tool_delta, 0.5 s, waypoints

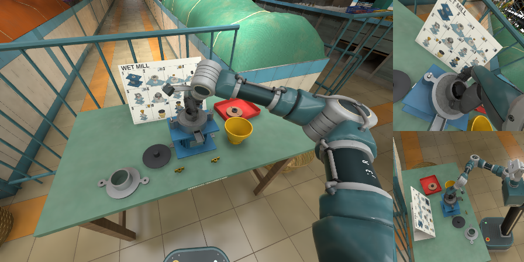R -22 382 449, -1 100 -1, -30 1 95, 50, tips 15 13 125, 24 78 125, 6 79 125, -10 43 56, -22 41 51. Base. Head -3 47. Camera 565, 0 74 67, 100 0 0

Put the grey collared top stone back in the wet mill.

R501499481500500500511t500492499i500509500m500508500r500499501l500500501 B500500500 E500500
